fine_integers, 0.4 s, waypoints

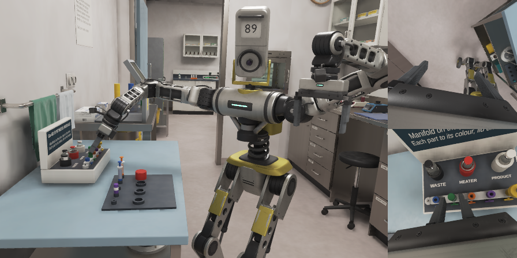R 528 -425 917, 43 -33 -84, -61 -79 0, 30. L 325 396 1119, 0 0 -100, 0 -100 0, 110. Base. Camera 1135 682 1268, -72 -66 -21, -68 74 3
52843,-42533,91713,26975,-9230,7965,2990,32522,39637,111900,-31409,-25,-2,11000,0,0,0

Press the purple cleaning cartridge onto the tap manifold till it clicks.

51167,-36707,94892,27224,-8631,8017,2990,32480,39668,111885,-31414,-23,-9,11000,-6,-9,-5
